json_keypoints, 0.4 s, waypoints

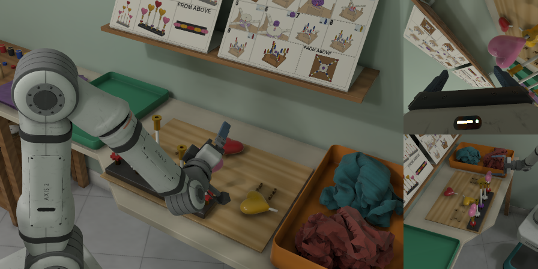R 501 2 1060, 83 56 -3, -32 44 -84, 110. Base. Camera -91 -639 1685, 54 62 -57, 77 -64 2
{"arm": {"points": [401.0, -64.4, 1063.1, 521.5, -26.1, 1114.4, 479.8, 31.0, 1005.7]}, "base": [0.0, 0.0, 0.000]}

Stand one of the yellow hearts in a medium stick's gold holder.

{"arm": {"points": [422.2, 16.1, 1106.8, 553.1, 41.9, 1135.4, 505.9, 81.9, 1021.4]}, "base": [0.1, 0.0, 0.000]}
